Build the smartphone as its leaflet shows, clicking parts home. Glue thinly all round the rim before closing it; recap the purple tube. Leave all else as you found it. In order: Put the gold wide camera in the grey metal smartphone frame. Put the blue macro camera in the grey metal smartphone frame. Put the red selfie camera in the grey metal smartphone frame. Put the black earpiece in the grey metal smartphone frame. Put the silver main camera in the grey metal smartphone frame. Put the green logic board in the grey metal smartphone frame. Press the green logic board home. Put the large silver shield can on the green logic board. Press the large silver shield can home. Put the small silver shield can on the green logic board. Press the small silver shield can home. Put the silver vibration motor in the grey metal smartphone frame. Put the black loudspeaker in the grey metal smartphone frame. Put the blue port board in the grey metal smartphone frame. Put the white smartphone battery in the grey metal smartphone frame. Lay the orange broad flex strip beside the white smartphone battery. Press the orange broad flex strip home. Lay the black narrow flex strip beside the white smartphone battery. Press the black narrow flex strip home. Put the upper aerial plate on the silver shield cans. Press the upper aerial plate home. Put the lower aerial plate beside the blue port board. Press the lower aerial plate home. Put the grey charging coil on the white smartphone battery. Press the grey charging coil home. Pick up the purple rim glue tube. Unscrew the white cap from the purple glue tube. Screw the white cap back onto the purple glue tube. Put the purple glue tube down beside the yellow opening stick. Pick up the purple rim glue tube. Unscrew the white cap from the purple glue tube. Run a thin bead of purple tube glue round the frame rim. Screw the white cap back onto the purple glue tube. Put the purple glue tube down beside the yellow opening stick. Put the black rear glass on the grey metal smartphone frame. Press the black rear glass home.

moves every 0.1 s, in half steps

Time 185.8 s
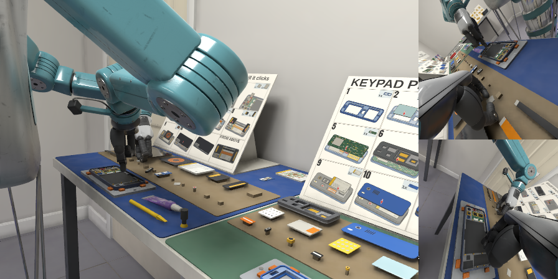C512 R453556432501600500493500600000t522544581i517548624m506544574e498506348 L452568484501600499454502589003t517467606i518440607m507457574e377505492

Li500505500
Lt500502500i500501500
Lt500501499i500502499m500500498
Lt501498499i501502499m500500497
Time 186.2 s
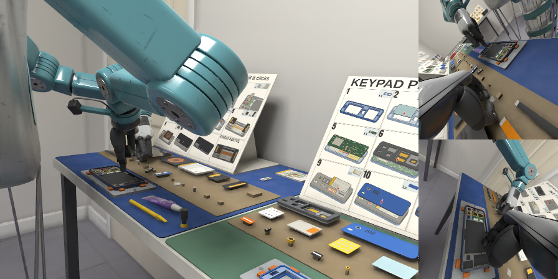C512 R453556432501600500493500600000t522544581i517548624m506544574e498506348 L452568484501600499454502589003t517467606i518442608m507457574e377505492

Lt501498499m500500497
Lm500500497
Lm500500497
Li500502499
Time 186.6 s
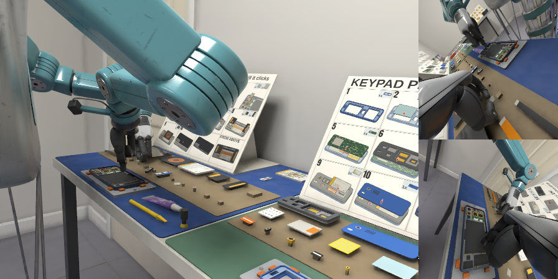C512 R453556432501600500493500600000t522544581i517548624m506544574e498506348 L452568484501600498454502589003t518467606i519442608m507456570e377505492

L500498500
R507500491 L500482500e495488511
R514500484 L500462498
R516500482 L494446483502498500500
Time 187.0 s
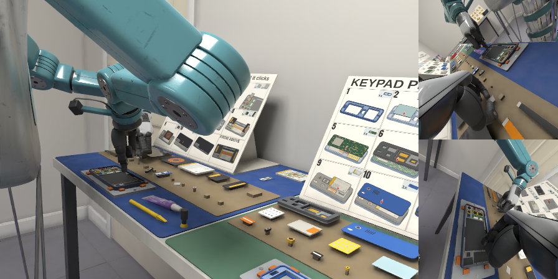C512 R455556430501600500493500600000t522544581i517548624m506544574e498506346 L452564484501600499454501589003t518467606i519442608m507457569e376503494

R512500485 L488444461500492500500
R507500489500500502500 L479464436500486500500
L471486417498482500500
L468498407498482500500
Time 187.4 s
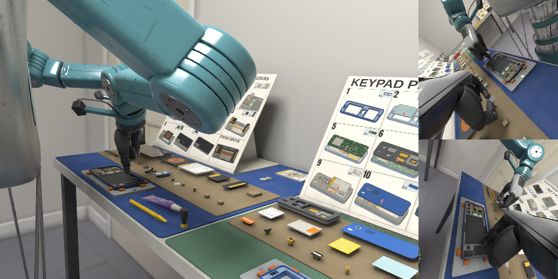C512 R456556428500600500493500600000t522544581i517548624m506544574e499505343 L448556472501600500447501585003t518467606i519442608m507457569e368503495

L468502407498482500500
L474514420500484500500
L480526440500488498500
L489534467
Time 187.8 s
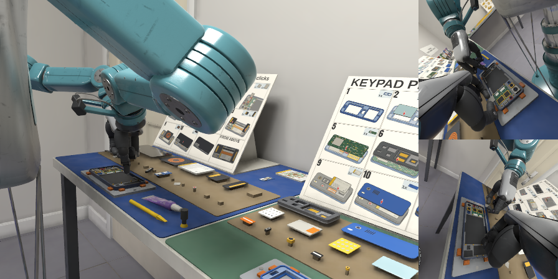C512 R456556428500600500493500600000t522544581i517548624m506544574e499505343 L443559455501600500437501578003t518467606i519442608m507457569e361507492

L497532488498498500500
L502520498
L500508500
hold
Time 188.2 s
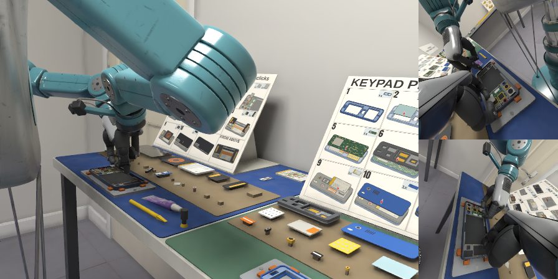C512 R456556428500600500493500600000t522544581i517548624m506544574e499505343 L443563453501600499437502577003t518467606i519442608m507457569e361508491

hold
L500500500
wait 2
L500506498500502500500
L498510498500504500500
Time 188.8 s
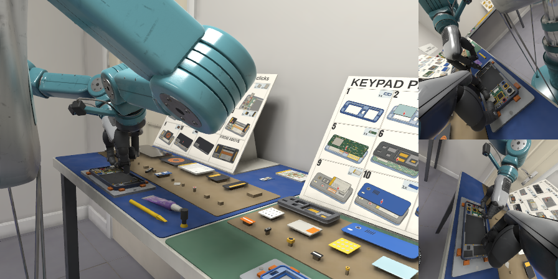C512 R456556428500600500493500600000t522544581i517548624m506544574e499505343 L443564453501600499437501578003t518467606i519442608m507457569e361508491

L498508498500504500500
hold
hold
hold
Lt499499500i500501500
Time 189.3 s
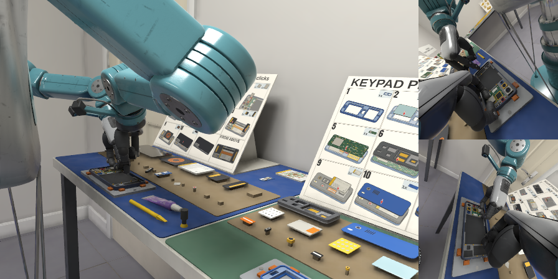C512 R456556428500600500493500600000t522544581i517548624m506544574e499505343 L442565453501600499439501579003t518467606i519442608m507457569e361509491

Lt501500500i500501500
Lt500501500i500499500
Lt500502500i500498499
Lt500503500i500497500
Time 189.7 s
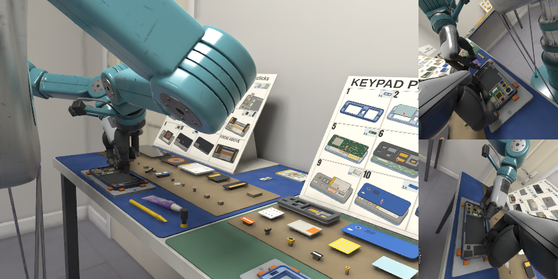C512 R456556428500600500493500600000t522544581i517548624m506544574e499505343 L442565453501600499438501579005t518468606i519441607m507457568e361509491

Lt500502500i500496500m500500503
Li499497500m500500504
Li499498500m500500504
Lm500500503
hold
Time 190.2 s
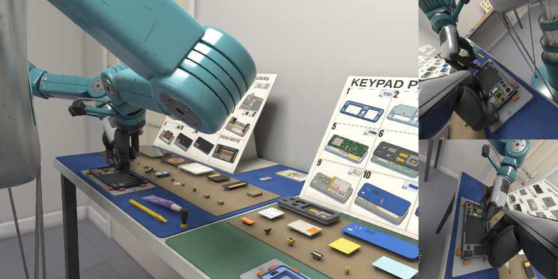C512 R456556428500600500493500600000t522544581i517548624m506544574e499505343 L442565453501600499438501579008t518469606i518437608m507457573e361509491

hold
hold
L500492500
L500480500
L500472500
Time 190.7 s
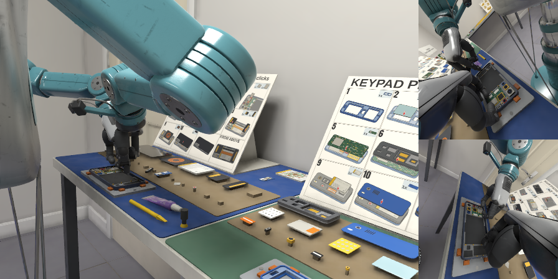C512 R456556428500600500493500600000t522544581i517548624m506544574e499505343 L442562453501600499438501579008t518469606i518437608m507457574e361508491

L500470500
L500476500
hold
hold
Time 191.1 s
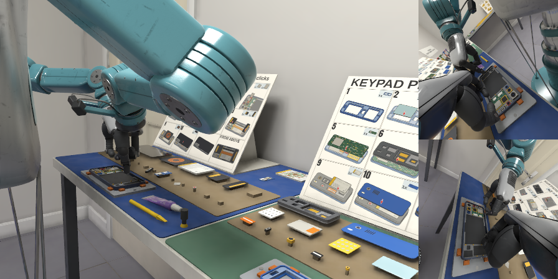C512 R456556428500600500493500600000t522544581i517548624m506544574e499505343 L442558453501600499438501579008t518469606i518437608m507457574e361507492

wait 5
L493496507500494500500
L484494516500486500500
L474492523500478500500
R498500502 L467492528500472500500
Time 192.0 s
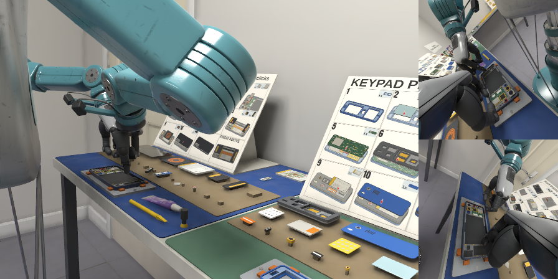C512 R456556428500600500493500600000t522544581i517548624m506544574e499505343 L439557456501600499432501573008t518469606i518437608m507457574e355505493

R492500515500498500500 L461492534500468502500
R483500532500496498500 L460492536500466502500
R473502551500494498500 L460490536500466500500
R464502564500492500500 L460490536500466500500
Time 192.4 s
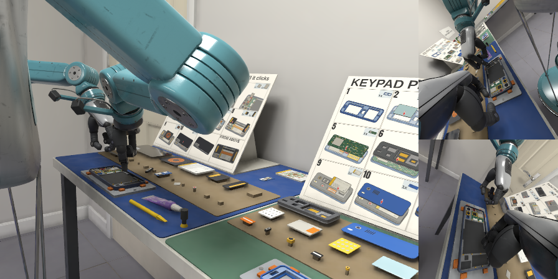C512 R453556434500600500491500600000t522544581i517548624m506544574e497506350 L431555463501600499416501555008t518469606i518437608m507457574e343499494

R461500572500490500500e478502577 L460490536500466500500
R462500574502490500500e476498577 L460490536502466500500
R466502564502492500500e475498565 L463492532502470502500
R473504549 L470496525500474502500
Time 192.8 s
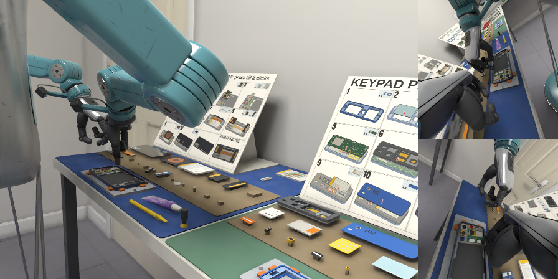C512 R445557449500600500484500599000t522544581i517548625m506544574e492507365 L423553470500600500406500533008t518469606i518437608m507457574e332490494

R485512528500498500500 L482510516500484500500
R493520511 L491522509
R498522502 L496518504
R500520500 L500506500500500500500
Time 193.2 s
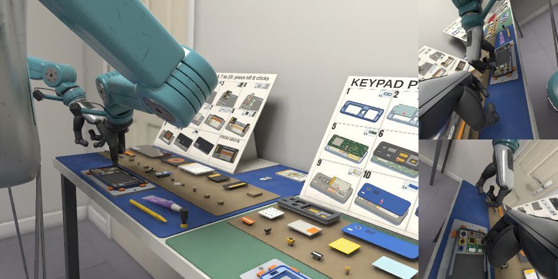C512 R443560452500600500483500599000t522544581i517548625m506544574e489508369 L420556473500600500404500526008t518469606i518437608m507457574e329488494

R502516500
R502516498
R502520496i500501500
R502522496
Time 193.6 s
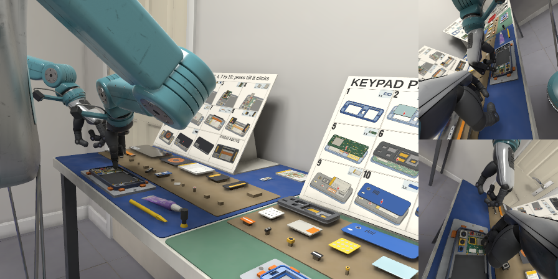C512 R443561453500600501483499599000t522544581i518545624m506544574e489508369 L420556472500600500403500526008t518469606i518437608m507457574e329489494

Ri499504501
R501518492
R501502492i499506502
R503486492i499507503
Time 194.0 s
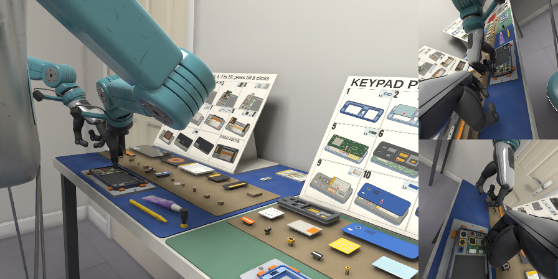C512 R443561453500600501483499599000t522544581i517547624m506544574e489508369 L420556472500600500403500526008t518469606i518437608m507457574e329489494

R505474489i499507502
R510470481500502500500i500499500
R522480458500506500500 L500500500
R531492434500510500500i500498499e530496437
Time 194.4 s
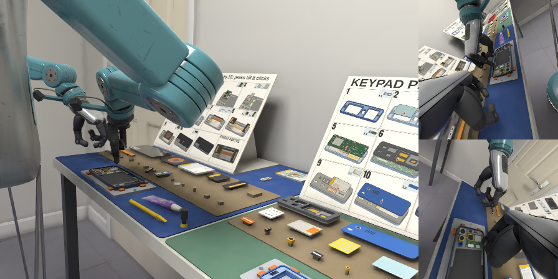C512 R445556448500600500485500599000t522544581i517549625m506544574e492507365 L420556473500600500403500526008t518469606i518437608m507457574e329489494

R534500426500510500500e531496426
R533502430500510500500e525496429
R527502447
R518502464498504500500i500502501
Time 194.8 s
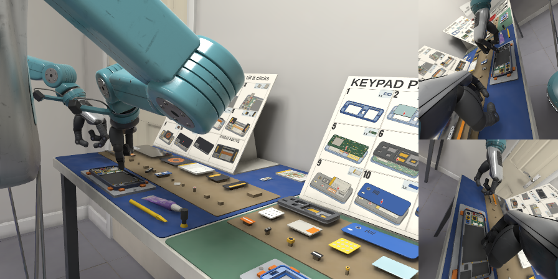C512 R452556434500600501492499600000t522544580i518546624m506544574e497506350 L420556472500600500403500526008t518469606i518437608m507457574e329489494

R510500483
R503500494
hold
hold
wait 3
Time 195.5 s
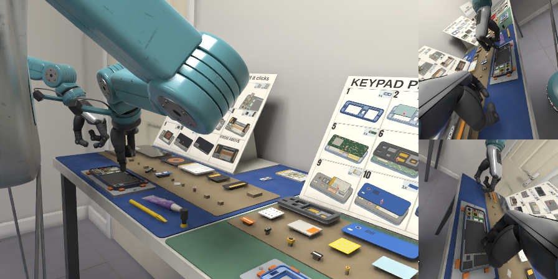C512 R453556432500600500492500600000t522544581i518548625m506544574e498506348 L420556473500600500403500526008t518469606i518437608m507457574e329489494

R508500485 L521500488500498500500t499500500
R521500466 L544500475500496500500
R532502444 L568498461500492500500
R539502432500502500500 L583498451500492500500
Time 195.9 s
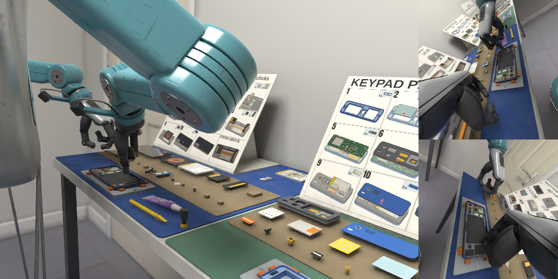C512 R457556426500600500492500600000t522544580i518548625m506544574e500504341 L428556468500600500403500523008t517469606i518437608m507457574e336498492

R544500423 L593498444500490500500
R548500419 L597498444500490498500
R544500423 L598496441500490498500
R539502432e504452425 L598498441502490500500
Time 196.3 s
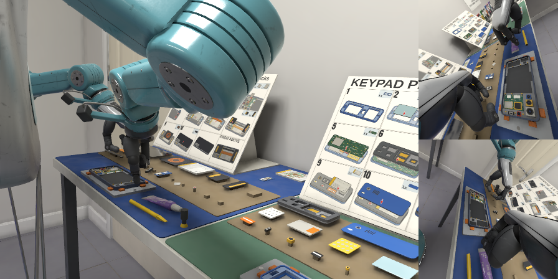C512 R467556410500600500493500600000t522544580i518548625m506544574e502497322 L448556457500600499401501517008t517469606i518437608m507457574e356514484

R529502449 L598498441502490500500
R521500466 L596498442500490498500
R510500483 L596498442500490498500
L597498444500490498500e597510450
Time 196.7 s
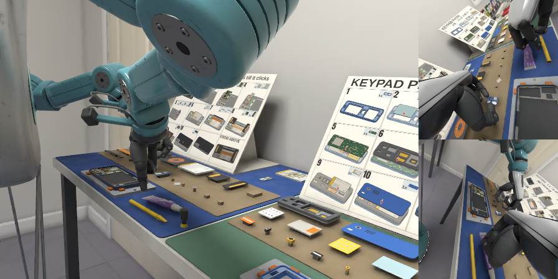C512 R471556402500600500493500600000t522544580i518548625m506544574e502491313 L469555445500600500400501509008t517469606i518437608m507457574e378521473

L587508449500492498500
L574518458500494498500
L543530473500496498500
L515536490
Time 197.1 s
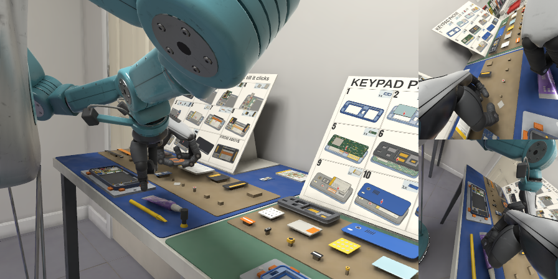C512 R471556402500600500493500600000t522544580i518548625m506544574e502491313 L484558436501600500400501504008t517469606i518437608m507457574e393522464

L500528500
hold
hold
hold
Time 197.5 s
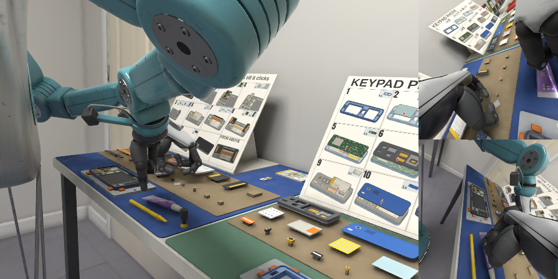C512 R471556402500600500493500600000t522544580i518548625m506544574e502491313 L484562436501600500400501504008t517469606i518437608m507457574e392522463

hold
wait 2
L498512500502498500500
L498522500502496500500
L498526500500494500500
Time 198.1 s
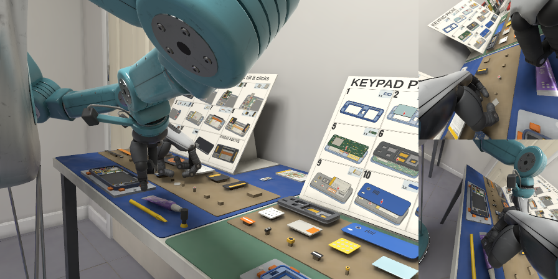C512 R471556402500600500493500600000t522544580i518548625m506544574e502491313 L484564436501600501400501503008t517469606i518437608m507457574e391523463

L498520500
L500514500500498500500
L500508500
L500506500
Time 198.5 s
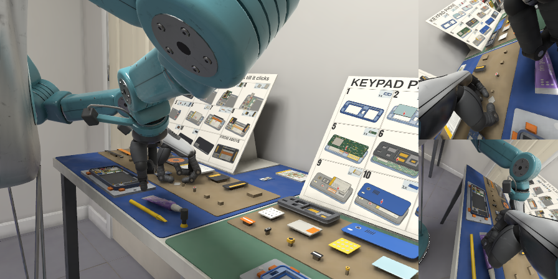C512 R471556402500600500493500600000t522544580i518548625m506544574e502491313 L484567436501600500400501501008t517469606i518437608m507457574e391524462

hold
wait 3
Lt500495500i500505500
hold
hold
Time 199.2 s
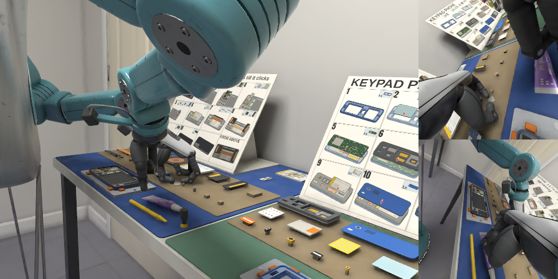C512 R471556402500600500493500600000t522544580i518548625m506544574e502491313 L484568436501600500400501501003t517466606i518440607m507457574e391524461

Li500504500
Lt500502500i500501500
Lt500501499i500502499m500500498
Lt501499499i501502499m500500497
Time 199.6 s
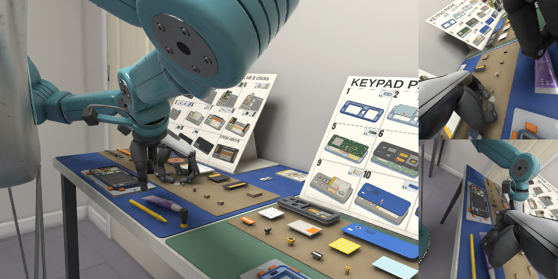C512 R471556402500600500493500600000t522544580i518548625m506544574e502491313 L484568436501600500400501501002t517467606i518442608m507457573e391524462

Lm500500497
Lm500500497
hold
Li500502499m500500498
L500498498
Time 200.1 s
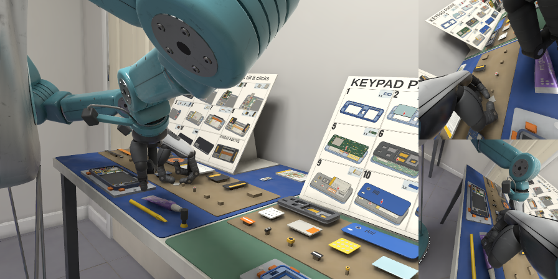C512 R471556402500600500493500600000t522544580i518548625m506544574e502491313 L484568436501600500400501501002t518466606i519442607m507457569e391524462

L500480500
L498458500
L486444505500508500500
L469448509500518500500
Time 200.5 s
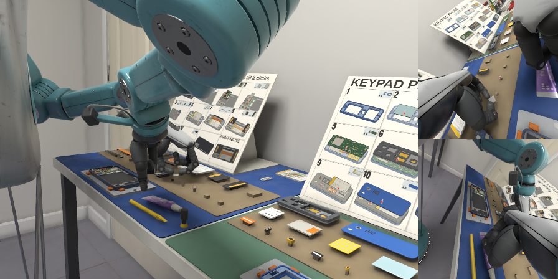C512 R471556402500600500493500600000t522544580i518548625m506544574e502491313 L483560436502600500400502503002t518466606i519442607m507457568e391523464

L452466517500528500500
L438488523500534500500
L432498523500538500500
R498500502 L432500523498540502500
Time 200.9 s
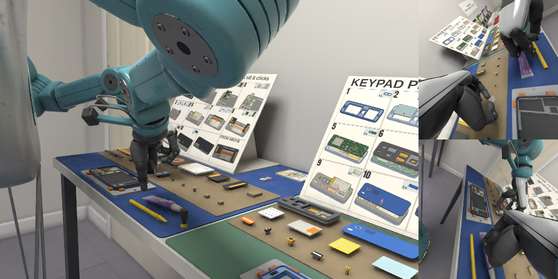C512 R471556402500600500493500600000t522544580i518548625m506544574e502491313 L471556440502600500403502525002t518466606i519442607m507457568e381520474

R486500516 L432500523498540502500
R471500535 L432502523500538500500
R456500557 L430502523500538500500
R445500570 L430502523498540502500
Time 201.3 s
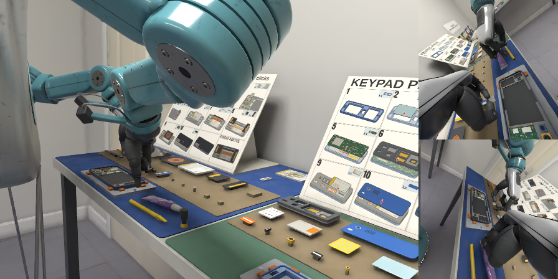C512 R466556408500600500493500600000t522544580i518548625m506544574e502496321 L456556445502600500414502551002t518466606i519442607m507457568e369514485

R439498575e490548594 L432500525498540502500
R443498570 L434502525500538500500
R454498557 L442510520500534500500
R468500538 L451522515500526502500
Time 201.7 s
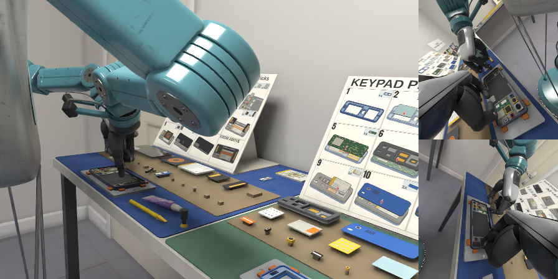C512 R454556422500600500493500600000t522544580i518548625m506544574e499505339 L443557449502600500431502573002t518466606i519442607m507457568e359507491

R486500518 L471532509500516502500
R495500507 L490536503
L500524500
L500510500
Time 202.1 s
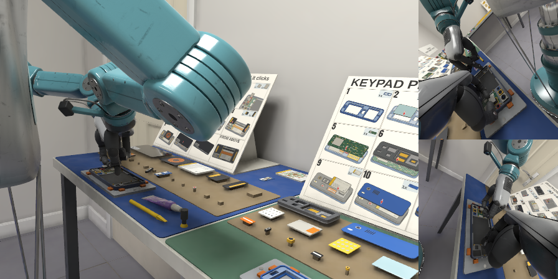C512 R452556425500600500493500600000t522544580i518548625m506544574e498507342 L439563450501600499437501577002t518466606i519442607m507457568e357507491

L500502500
hold
hold
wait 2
L500504500500496500500
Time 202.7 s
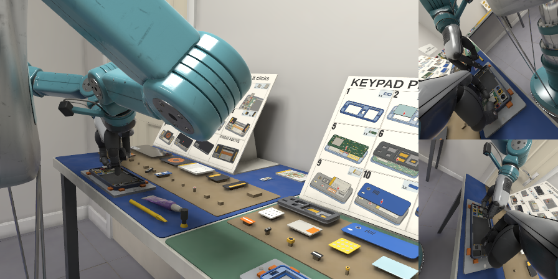C512 R452556425500600500493500600000t522544580i518548625m506544574e498507342 L439563451501600500436501577002t518466606i519442607m507457568e357508491

L502508500500494500500
L502508500
L502504500500498500500
L500500500
hold
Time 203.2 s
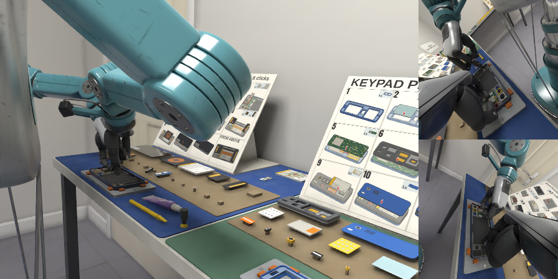C512 R452556425500600500493500600000t522544580i518548625m506544574e498507342 L439565450501600499434501575002t518466606i519442607m507457568e357508490

hold
Li500501500
Lt500500499i500501500
Lt500501500i500499500
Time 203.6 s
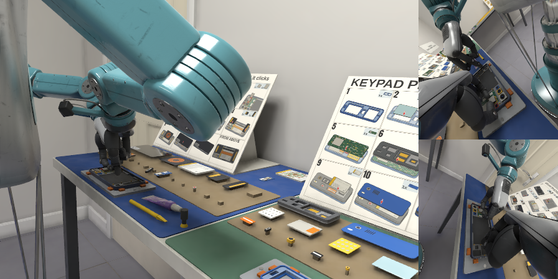C512 R452556425500600500493500600000t522544580i518548625m506544574e498507342 L439564450501600499434501575002t518466606i519442608m507457568e357508491

Lt500502500i500498499
Lt500503501i500497500
Lt500502500i499496500m500500502
Lm500500504
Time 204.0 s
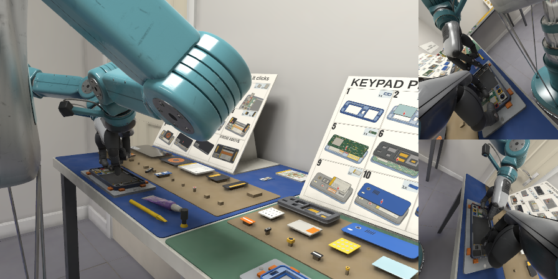C512 R452556425500600500493500600000t522544580i518548625m506544574e498507342 L439564450501600499434501575007t518469606i518438607m507457569e357508491

Lm500500505
hold
hold
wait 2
L500494500
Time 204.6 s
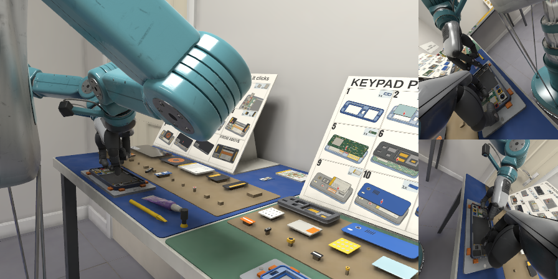C512 R452556425500600500493500600000t522544580i518548625m506544574e498507342 L439564450501600499434501575007t518469606i518437607m507457574e357508491

L500482500
L500472500
L500468500
L500476500
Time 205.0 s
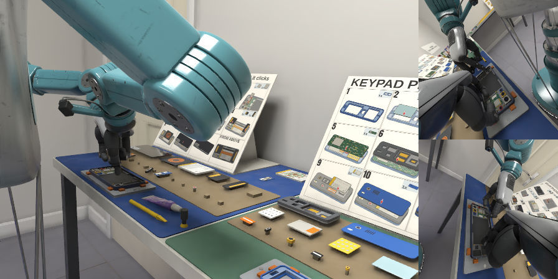C512 R452556425500600500493500600000t522544580i518548625m506544574e498507342 L439560450501600500434501575007t518469606i518437607m507457574e357507492

L500488500
Lm499500501
hold
hold
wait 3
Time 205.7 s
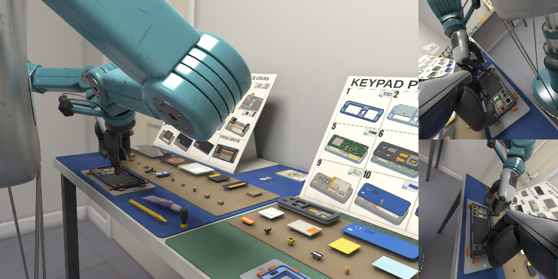C512 R452556425500600500493500600000t522544580i518548625m506544574e498507342 L439558450501600499434501575007t518469606i518437607m506457574e357506492

L489498507500492500500
R500500502 L478494518500484500500
R492500515500498500500 L467492528500476500500
R483500532500496500500 L457490535500468502500
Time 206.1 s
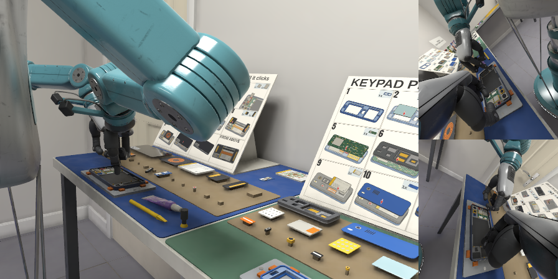C512 R451556427500600500492500600000t522544580i518548625m506544574e498507343 L434557455501600500425501566007t518469606i518437607m506457574e351504493

R473500551500494500500 L452488539500464502500
R464500562500492502500 L450488541500464500500
R459500571500492502500e480504578 L448488542500464500500
R461500572502492500500 L450488541500462500500
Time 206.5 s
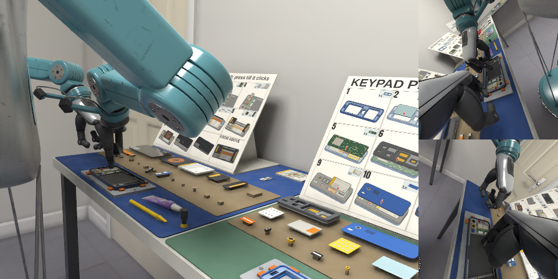C512 R444556440499600500487500599000t522544580i518548625m506544574e494509356 L423554463500600500410500544007t518469606i518437607m506457574e336495494

R466500564502492500500 L454490539500464500500
R475502547500494500500 L459496534500470502500
R485512528500496500500 L474508521500480502500
R493522513 L487522509
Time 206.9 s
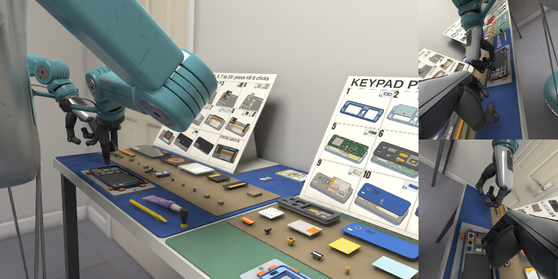C512 R439558449500600500483500599000t522544580i518548625m506544574e489509367 L416554469500600500403500526007t518469606i518437607m506457574e327485494

R498524502 L496520502500498500500
R500518500
R500514500 L500500500
R500514500
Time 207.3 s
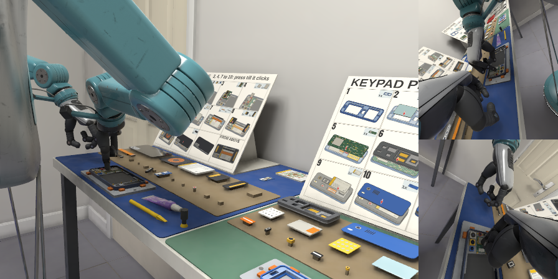C512 R439561449500600501483499599000t522544580i518546624m506544574e488510367 L416556469500600500403500526007t518469606i518437607m506457574e327486494

R500518498
R500520496i499503501
hold
R501514494i499505502
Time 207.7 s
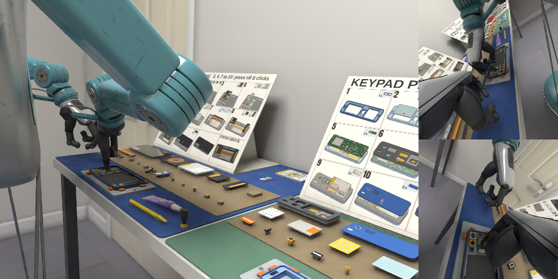C512 R439561450499600501483499599000t522544580i518544623m506544574e487511367 L416556469500600500403500526007t518469606i518437607m506457574e327486494

R501500494i499506502
R501484494i499506502
R505472489i499505502
R510470481500502500500i500501500
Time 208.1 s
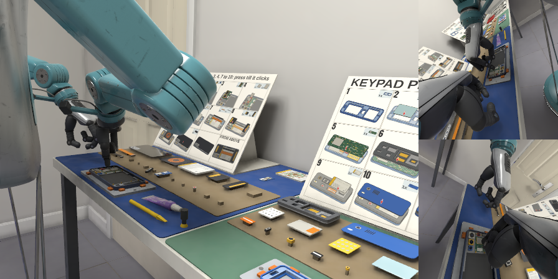C512 R439557448500600500483500599000t522544580i517550625m506544574e489510366 L416556469500600500403500526007t518469606i518437607m506457574e327486494

R522482458500506500500i500498500
R532494436500510500500e528494439
R537500428500510500500
R533502432500510500500
